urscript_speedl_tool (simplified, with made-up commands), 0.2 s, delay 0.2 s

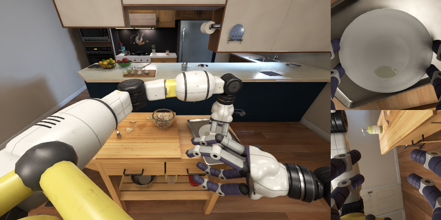R 120 405 286, -85 29 44, 26 96 -12, 102, tips 30 -64 235, 29 63 235, -29 63 235, -29 -64 234. L 317 560 586, 0 100 0, -33 0 -94, 182, tips 29 106 236, 29 -102 236, -29 -103 236, -29 105 235. Camera 598, 0 54 84, 100 0 0

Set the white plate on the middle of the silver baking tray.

right: speedl(in_tool([0.000, 0.000, 0.000, 0.00, 0.00, 0.00]), a=5)
right: rq_move(126)
right: set_thumb([0.000, 0.000, 0.000])
right: set_index([0.000, 0.000, 0.000])
right: set_middle([0.000, 0.000, 0.000])
right: set_ring([0.000, 0.000, 0.000])
left: speedl(in_tool([0.000, 0.000, 0.025, 0.00, 0.00, 0.00]), a=5)
left: rq_move(44)
left: set_thumb([0.000, 0.000, 0.000])
left: set_index([0.000, 0.000, 0.000])
left: set_middle([0.000, 0.000, 0.000])
left: set_ring([0.000, 0.000, 0.000])
